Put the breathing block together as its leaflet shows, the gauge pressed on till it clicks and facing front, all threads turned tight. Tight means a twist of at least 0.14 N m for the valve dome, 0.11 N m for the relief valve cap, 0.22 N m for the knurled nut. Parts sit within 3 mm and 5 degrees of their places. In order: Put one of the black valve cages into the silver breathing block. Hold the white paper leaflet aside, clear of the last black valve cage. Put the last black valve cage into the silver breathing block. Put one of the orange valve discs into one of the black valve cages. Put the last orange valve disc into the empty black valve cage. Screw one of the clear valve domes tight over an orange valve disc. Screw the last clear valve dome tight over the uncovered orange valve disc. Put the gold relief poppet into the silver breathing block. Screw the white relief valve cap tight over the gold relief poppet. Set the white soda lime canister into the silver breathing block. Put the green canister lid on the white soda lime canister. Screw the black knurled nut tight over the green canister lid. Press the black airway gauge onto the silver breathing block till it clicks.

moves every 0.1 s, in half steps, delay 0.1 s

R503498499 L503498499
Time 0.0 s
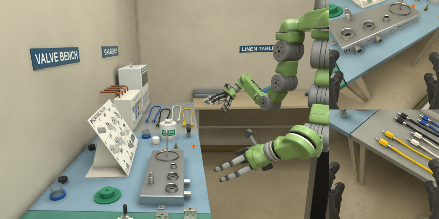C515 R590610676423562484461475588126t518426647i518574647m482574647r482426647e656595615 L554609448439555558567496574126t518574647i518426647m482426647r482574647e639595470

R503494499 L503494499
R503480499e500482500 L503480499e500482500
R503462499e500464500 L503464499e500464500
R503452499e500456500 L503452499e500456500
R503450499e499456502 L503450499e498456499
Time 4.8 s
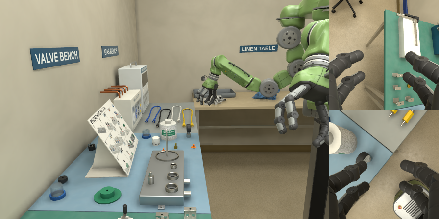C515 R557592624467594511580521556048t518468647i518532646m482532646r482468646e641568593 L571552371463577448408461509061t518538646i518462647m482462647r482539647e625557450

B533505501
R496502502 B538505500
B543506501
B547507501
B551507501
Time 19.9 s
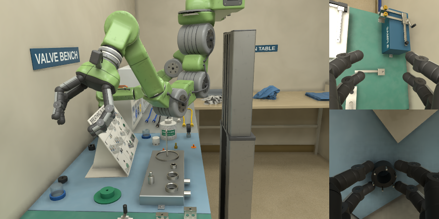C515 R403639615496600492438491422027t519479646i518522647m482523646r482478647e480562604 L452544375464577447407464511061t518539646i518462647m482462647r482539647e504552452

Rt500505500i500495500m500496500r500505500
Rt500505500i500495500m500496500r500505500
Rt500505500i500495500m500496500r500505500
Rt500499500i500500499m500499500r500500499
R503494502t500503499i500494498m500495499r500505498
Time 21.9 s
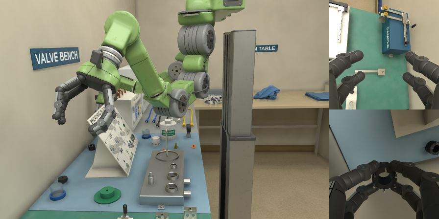C515 R403607617489599491478489403013t519486646i518516646m482517646r482484646e483562605 L452544375464577447407464511061t518539646i518462647m482462647r482539647e504552452

R497394476508500506500
R500396464508514506500
R505400453507522504500
R517410439505528503500
R526422428501534503500
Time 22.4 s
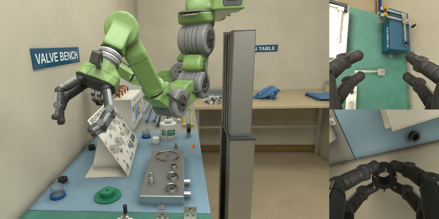C515 R403579608483599500471495404013t519486646i518516646m482517646r482484646e482554600 L452544375464577447407464511061t518539646i518462647m482462647r482539647e504552452

R539440420496534502500
R551456416494530501500
R559474414491526499500
R563488412489522498500
R568500413488518497500
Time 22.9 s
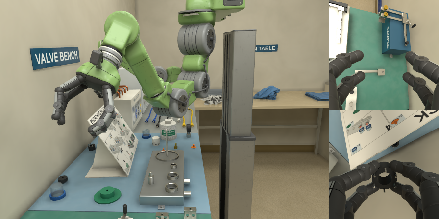C515 R415567585481598501446491416013t519486646i518516646m482517646r482484646e491546590 L452544375464577447407464511061t518539646i518462647m482462647r482539647e504552452

R568510416486516496500
R569522418484514494500e564496487 Le498502499
R566534422483512493500e562504490
R561550426483512493500e554522495
R556564434483510493500
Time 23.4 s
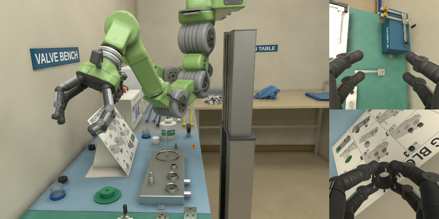C515 R433572563484598491436483425013t519486646i518516646m482517646r482484646e508545585 L452544375464577447407464511061t518539646i518462647m482462647r482539647e504552452

R548576446487504491500
R542582456495500489500
R540566462506500487500
R537538469515498488500
R525516483512498493500
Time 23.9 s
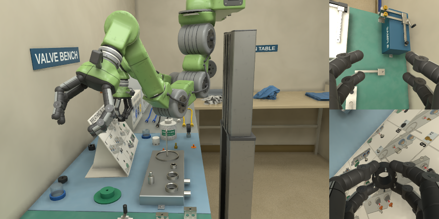C515 R445591549493599489432487428013t519486646i518516646m482517646r482484646e517554584 L452544375464577447407464511061t518539646i518462647m482462647r482539647e504552452

R511502495
hold
hold
hold
hold
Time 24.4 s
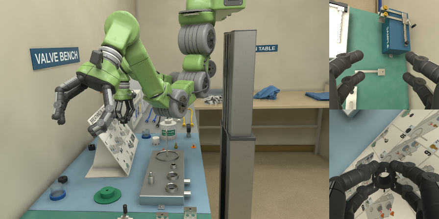C515 R447592547495600493432491427013t519486646i518516646m482517646r482484646e517553583 L452544375464577447407464511061t518539646i518462647m482462647r482539647e504552452

B498502500
B493506500
B484514499
B476521499
B468528500
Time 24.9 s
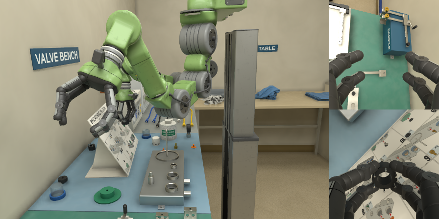C515 R450592544495600492432491427013t519486646i518516646m482517646r482484646e520553580 L455544372464577447407464511061t518539646i518462647m482462647r482539647e507552449

B462533500
B457538500
B454541500
B452543500
B451543499
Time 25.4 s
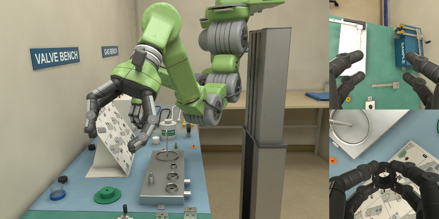C515 R473592522495600493432491427013t519486646i518516646m482517646r482484646e541553560 L478544349464577447407464511061t518539646i518462647m482462647r482539647e527552429

B451543499
B453541499
B456539500
B461534500
B468529500
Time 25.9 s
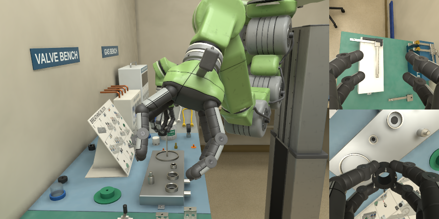C515 R497592498495600493432491427013t519486646i518516646m482517646r482484646e565553535 L502544325464577447407464511061t518539646i518462647m482462647r482539647e551552404

B475523500
B482516500
B490509500
hold
hold
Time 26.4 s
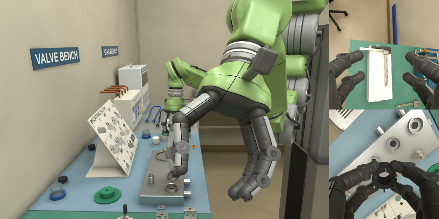C515 R507592487494600493432491427013t519486646i518516646m482517646r482484646e577553523 L512544315464577447407464511061t518539646i518462647m482462647r482539647e563552392

hold
hold
hold
hold
hold
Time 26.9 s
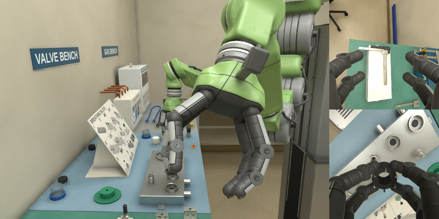C515 R506592488495600493432491427013t519486646i518516646m482517646r482484646e577553523 L510544316464577447407464511061t518539646i518462647m482462647r482539647e562552392

hold
hold
R498520496
R498544484
R498564474
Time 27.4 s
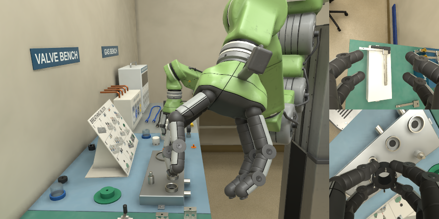C515 R506595487495600493432491427013t519486646i518516646m482517646r482484646e576554523 L511544316464577447407464511061t518539646i518462647m482462647r482539647e562552392

R496578466500502500500
R495586463
R495584468
R495570475
R498552482
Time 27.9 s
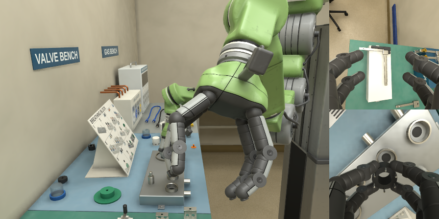C515 R504617478496600494431492428013t519486646i518516646m482517646r482484646e574562520 L511544315464577447407464511061t518539646i518462647m482462647r482539647e563552392

R501528491
hold
hold
R502498501499502502500
R502498501
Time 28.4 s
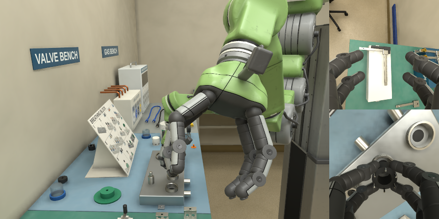C515 R504622476495600493431492428013t519486646i518516646m482517646r482484646e574564519 L511544315464577447407464511061t518539646i518462647m482462647r482539647e563552392

R502500501
R503504499
R503508499 L503498502
R504510501
R503512502
